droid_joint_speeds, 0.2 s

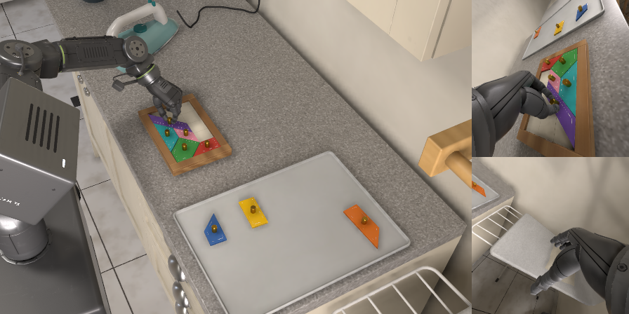R joints -4 113 16 121 92 -58 42, 460 -332 1185, 0 0 -100, 100 0 0, 81, tips 13 -10 103, 18 89 104, 3 90 105, -11 90 102, -24 88 86. L joints 94 94 -115 78 135 -58 -84, 388 545 949, 2 -1 -100, -67 74 -2, 2, tips 13 -29 104, 13 -50 105, 5 -37 55, -8 -34 50, -18 -34 45. Torso joints 778. Base. Camera 159 -494 1937, 25 63 -73, 93 -37 0

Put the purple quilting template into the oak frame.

[0.00, 0.00, 0.00, 0.00, 0.00, 0.00, 0.00, 0.00, 0.000, 0.000, 0.000, 0.000, 0.000, 0.000, 0.000, 0.000, 0.000, 0.000, 0.000, 0.000, 0.000, 0.000, 0.000, 0.00, 0.02, 0.01, 0.04, -0.05, 0.04, 0.02, 0.97, 0.000, 0.021, 0.005, 0.000, -0.021, 0.005, 0.000, 0.000, 0.000, 0.000, 0.000, 0.000, 0.000, 0.000, 0.000, 0.000, 0.000, 0.000, 0.00]
